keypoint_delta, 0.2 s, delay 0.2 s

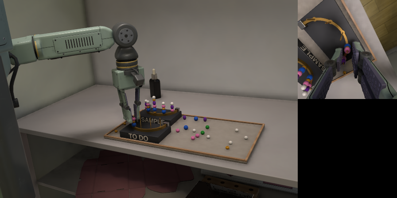R -80 355 927, 0 100 0, -88 0 -47, 19. Base. Camera 431, -3 32 95, 100 8 0

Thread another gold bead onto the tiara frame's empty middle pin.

R505462498495500499504500502 B500500500
